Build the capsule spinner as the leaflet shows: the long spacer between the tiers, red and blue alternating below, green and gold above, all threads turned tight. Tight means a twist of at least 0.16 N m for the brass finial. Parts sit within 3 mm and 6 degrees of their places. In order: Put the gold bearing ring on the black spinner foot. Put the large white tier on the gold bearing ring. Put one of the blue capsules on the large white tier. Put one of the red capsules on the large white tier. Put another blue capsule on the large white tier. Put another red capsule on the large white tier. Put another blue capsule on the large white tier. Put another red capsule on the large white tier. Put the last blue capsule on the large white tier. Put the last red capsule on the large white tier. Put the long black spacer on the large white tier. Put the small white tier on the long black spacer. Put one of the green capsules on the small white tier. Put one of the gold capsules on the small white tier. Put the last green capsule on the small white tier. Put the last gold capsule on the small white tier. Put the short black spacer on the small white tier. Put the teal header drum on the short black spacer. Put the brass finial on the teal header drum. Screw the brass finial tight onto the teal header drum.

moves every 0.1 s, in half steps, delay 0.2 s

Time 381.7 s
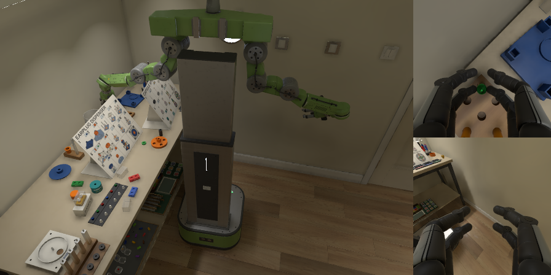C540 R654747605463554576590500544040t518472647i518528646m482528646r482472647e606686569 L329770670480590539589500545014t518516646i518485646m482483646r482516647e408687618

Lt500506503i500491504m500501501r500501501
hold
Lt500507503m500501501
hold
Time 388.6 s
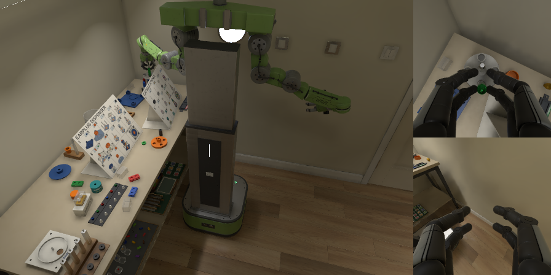C540 R664747620469554578593500537040t518472647i518528646m482528646r482472647e614686588 L393735739493590543599500516014t518515647i518485647m482485647r482516647e448684654

L499518497
L499514497m500509497
L499510497t500503500i500497500m500506497r500493497
Lt500507500i500493500m500501498r500498497
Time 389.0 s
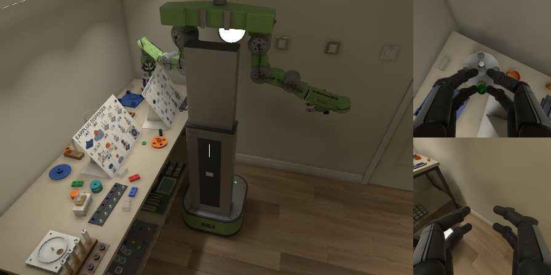C540 R664747620469554578593500537040t518472647i518528646m482528646r482472647e614686588 L393739739493590543599500516014t518515647i518485647m482484646r482516647e448685654

Lm500500498r500499497
L498498499m500500498r500501498
Lm500499499r500501499
Lm500498500r500502500
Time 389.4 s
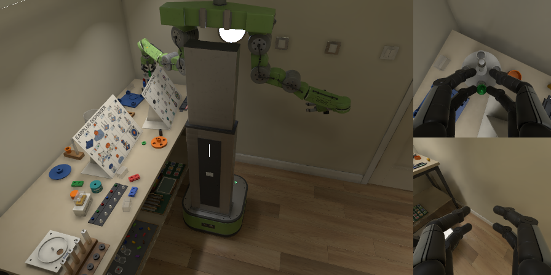C540 R664747620469554578593500537040t518472647i518528646m482528646r482472647e614686588 L393740739493590543599500516026t518521647i518480647m482483645r482516645e448686654

Lr500503501
Lm500497502r500504502
Lm500497502r500504502
hold
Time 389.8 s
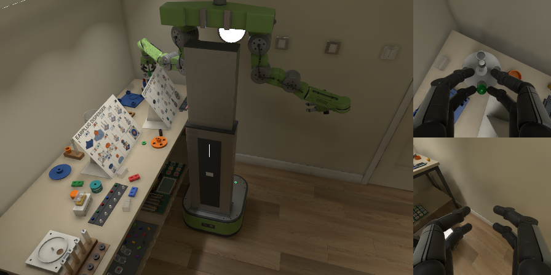C540 R664747620469554578593500537040t518472647i518528646m482528646r482472647e614686588 L393740739493590543599500516027t518522647i518478647m482481645r482519645e448686654

hold
L500492496m500499500
L500482491
L500462480
L500442471500502500500
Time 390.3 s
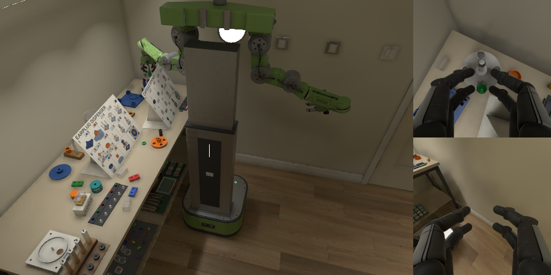C540 R664747620469554578593500537040t518472647i518528646m482528646r482472647e614686588 L393738739493590543599500516027t518522647i518478647m482478647r482522646e448685653

L494430460497510501500
L482424452495518502500
L472422445491526505500
L466422440490532507500
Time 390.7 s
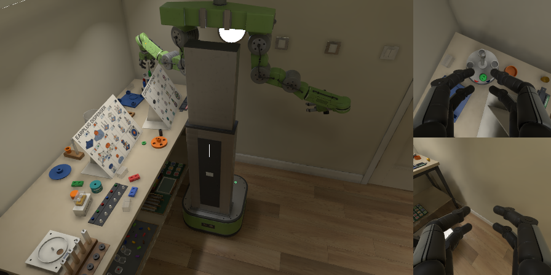C540 R664747620469554578593500537040t518472647i518528646m482528646r482472647e614686588 L392725731495590543600501510027t518522647i518478647m482478647r482522646e448681650

L462422439489534506500e467470500
L460422438489534506500e461468504
L460424438489534506500e458468505
L461430436489534506500e459462503
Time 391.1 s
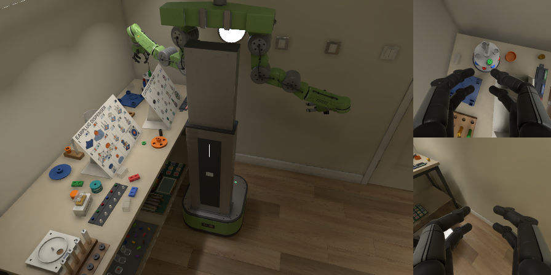C540 R664747620469554578593500537040t518472647i518528646m482528646r482472647e614686588 L385709719499593537599506487028t518522647i518478647m482478647r482522646e443675649

L460460433489534506500e463474499
L458494433489534504500
L457534430489532504500
L457556430490530507500
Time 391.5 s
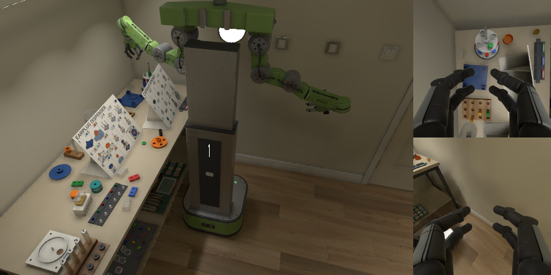C540 R664747620469554578593500537040t518472647i518528646m482528646r482472647e614686588 L378701706503595530593509463028t518522647i518478647m482478647r482522646e436670648

L457568430490528507500
L457568430491528505500
L458568428491528505500
L458570428490528507500
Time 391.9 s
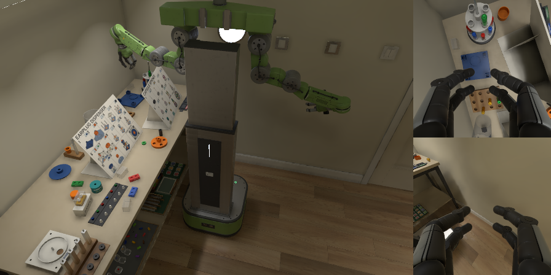C540 R664747620469554578593500537040t518472647i518528646m482528646r482472647e614686588 L369714691505597523582509444028t518522647i518478647m482478647r482522646e432675645

L458570428490528507500
L457568430490528507500
L458568428492528507500
L456568427492530507500
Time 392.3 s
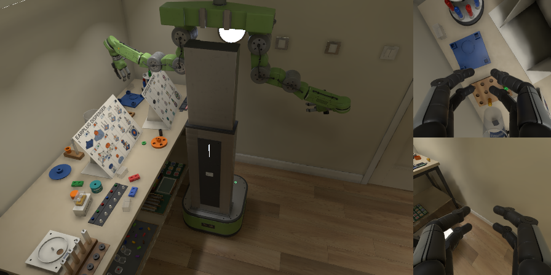C540 R664747620469554578593500537040t518472647i518528646m482528646r482472647e614686588 L360728676506599516569507428028t518522647i518478647m482478647r482522646e427682641

L456570427492530507500
L457570430490528508500
L458568428490528508500
L456568427491528509500
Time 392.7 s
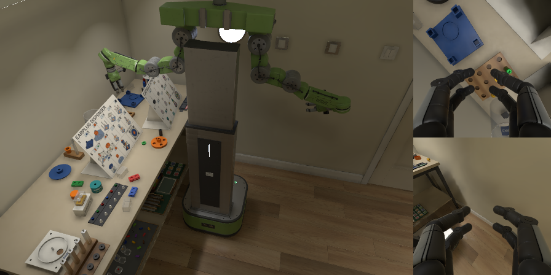C540 R664747620469554578593500537040t518472647i518528646m482528646r482472647e614686588 L351743661505599509551505414028t518522647i518478647m482478647r482522646e422688637

L456568427492528507500
L458564433492526507500
L467550447492522507500
L477534463495514506500
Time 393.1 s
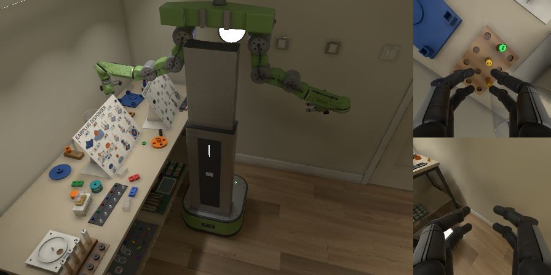C540 R664747620469554578593500537040t518472647i518528646m482528646r482472647e614686588 L342757646503600503533502406028t518522647i518478647m482478647r482522646e417691633

L487518481498508505500
L495506491498502504500
hold
hold
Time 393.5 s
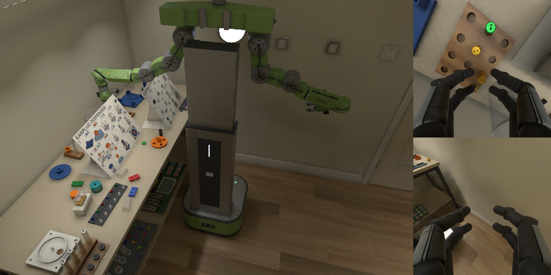C540 R664747620469554578593500537040t518472647i518528646m482528646r482472647e614686588 L339762640500600500526500403028t518522647i518478647m482478647r482522646e415691632

hold
hold
L500500500
L499500502
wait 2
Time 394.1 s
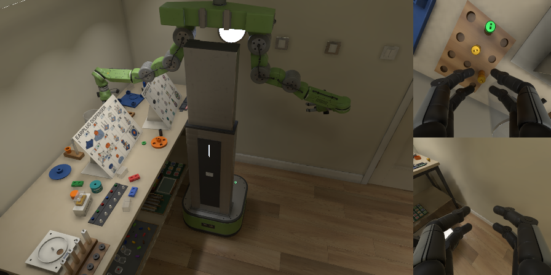C540 R664747620469554578593500537040t518472647i518528646m482528646r482472647e614686588 L339762641500600500527500404028t518522647i518478647m482478647r482522646e415691632

hold
L502506501
L502514501
L502524501
L503532499
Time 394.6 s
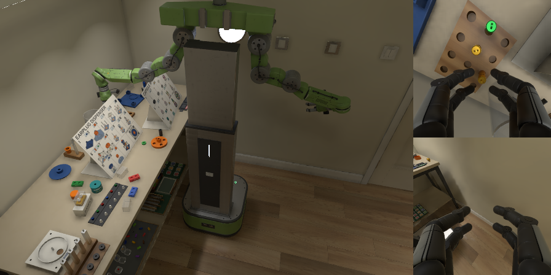C540 R664747620469554578593500537040t518472647i518528646m482528646r482472647e614686588 L339764641500600500527500404028t518522647i518478647m482478647r482522646e415691632

L503534499
L500528500500500500500
L500518500
L502512501
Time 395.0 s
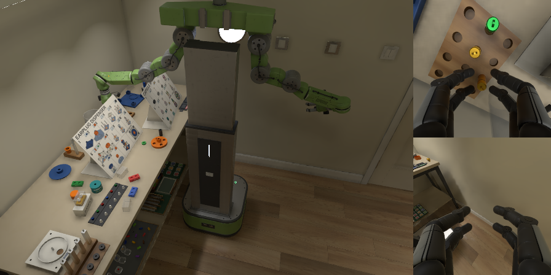C540 R664747620469554578593500537040t518472647i518528646m482528646r482472647e614686588 L339770641500600500527500404028t518522647i518478647m482478647r482522646e414692632

hold
hold
hold
Lt500495500i500505500m500505500r500495500
hold
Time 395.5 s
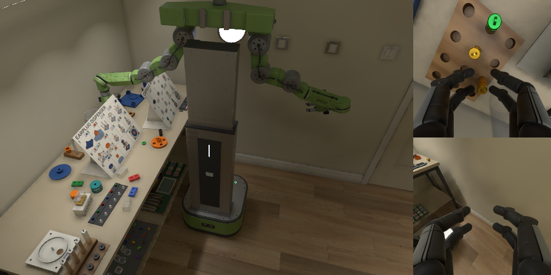C540 R664747620469554578593500537040t518472647i518528646m482528646r482472647e614686588 L339772641500600500527500404028t518522647i518478647m482478647r482522646e414692632

Lt500495500i500505500m500505500r500495500
Lt500497499i500504499m500504499r500496499
Lt500490497i500514495m500514495r500486495
Lt500484494i500523490m500523490r500477490
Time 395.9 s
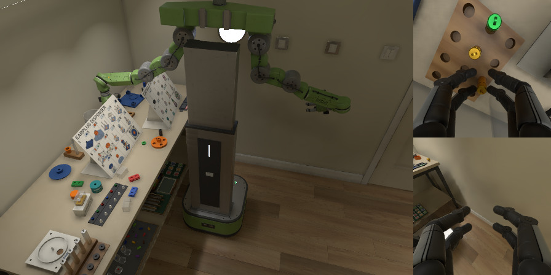C540 R664747620469554578593500537040t518472647i518528646m482528646r482472647e614686588 L339772641500600500527500404017t518517646i518483647m482483647r482517647e414692632

Lt500486494i500521490m500523490r500477490
Lt500506503i500491504m500500501r500500501
Lt500508503
hold
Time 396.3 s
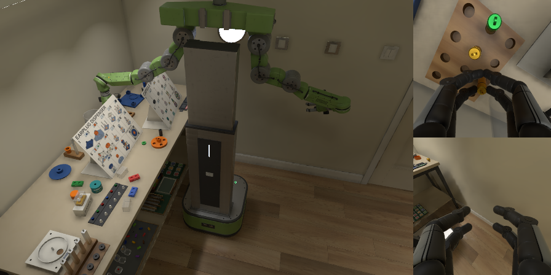C540 R664747620469554578593500537040t518472647i518528646m482528646r482472647e614686588 L339772641500600500527500404000t518508644i518496642m482484646r482515646e414692632

Lr500499500
L500498500m500502500
L500494500
L500484500m500503499r500498499
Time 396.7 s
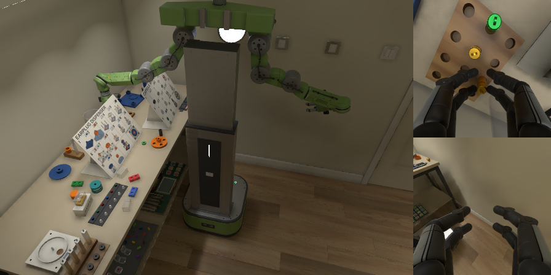C540 R664747620469554578593500537040t518472647i518528646m482528646r482472647e614686588 L339771641500600500527500404014t518515646i518485647m482483647r482517647e414692632

L502468501
L508454510m500504499r500497499
L520448529
L530446549
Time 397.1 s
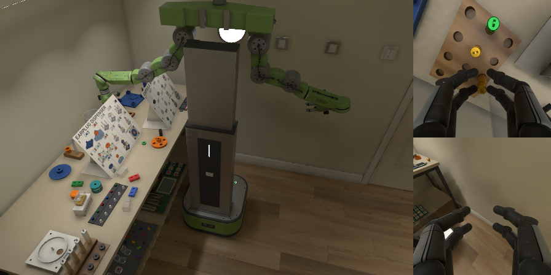C540 R664747620469554578593500537040t518472647i518528646m482528646r482472647e614686588 L340766642500600500527500404014t518515646i518485647m482484647r482517647e416692632

L539448568498498499500m500503498r500496499
L545450580m500504498
L548450583501498498500
L548450583501496498500e526500530
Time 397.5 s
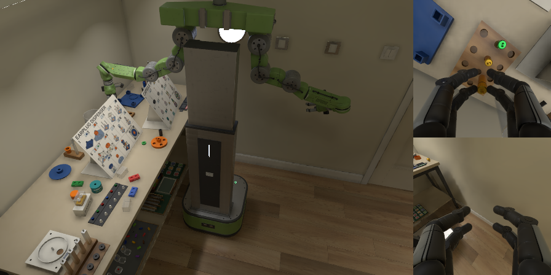C540 R664747620469554578593500537040t518472647i518528646m482528646r482472647e614686588 L347755654499600499527500404014t518515646i518485647m482484647r482517647e422693637

L548450583r500495498
L548450583501498498500
L547448585501498498500
L548450583
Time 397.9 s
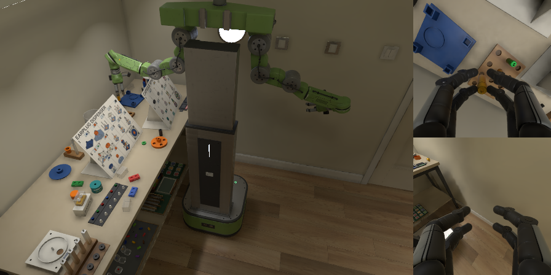C540 R664747620469554578593500537040t518472647i518528646m482528646r482472647e614686588 L357744671499600500529500404014t518515646i518485647m482484647r482516647e428692643

L548450583501498498500r500495499
L548450583501496498500m500505499
L548448583
L546450583501498498500
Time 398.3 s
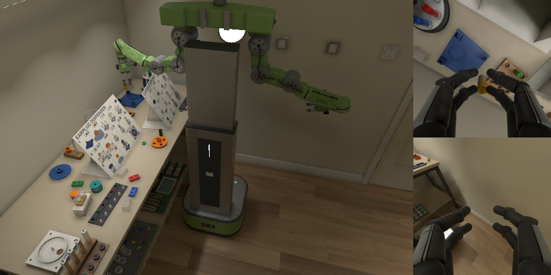C540 R664747620469554578593500537040t518472647i518528646m482528646r482472647e614686588 L366734689499600500531500405014t518515646i518485647m482484647r482516647e431687650

L547450581501498498500r500494498
L547450581501496498500
L547448581m500506498e507462543
L547448581501498498500e504464548
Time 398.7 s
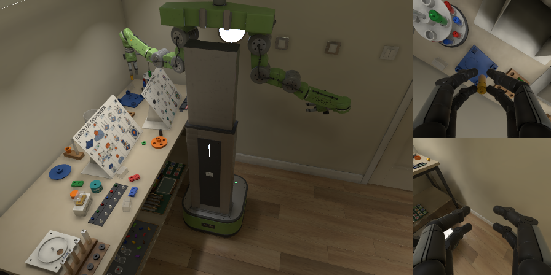C540 R664747620469554578593500537040t518472647i518528646m482528646r482472647e614686588 L376724706499600500533500406014t518515646i518485647m482484647r482516647e434679658

L547448581501498498500
L545450580
L547450581500498500500
L547448581502496501500
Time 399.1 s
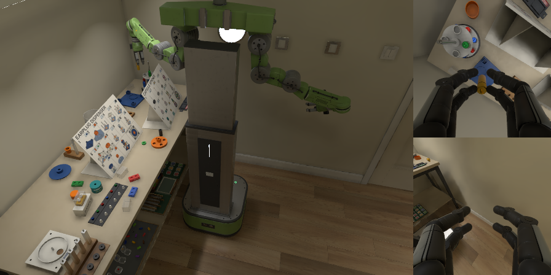C540 R664747620469554578593500537040t518472647i518528646m482528646r482472647e614686588 L386713723500600499535499406014t518515646i518485647m482484647r482516647e435671668

L547448581m500507497r500494497
L546448578503498499500
L546448578501498498500r500493497
L544448577
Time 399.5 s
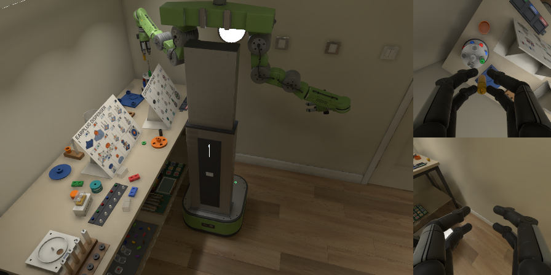C540 R664747620469554578593500537040t518472647i518528646m482528646r482472647e614686588 L396703740500600499537500407014t518515646i518485647m482484647r482516646e437660678

L545452575502498501500r500493498e512450556
L538476561502496501500e514472542
L525512536502496501500e512502523
L514550508502496501500r500492498
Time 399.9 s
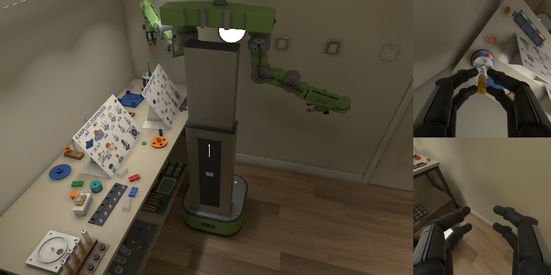C540 R664747620469554578593500537040t518472647i518528646m482528646r482472647e614686588 L405694756500600499539499408014t518515646i518485647m482484646r482516646e439649690

L504582486m500507498
L497598477503496499500
L496604474501496498500
L496602474500496500500
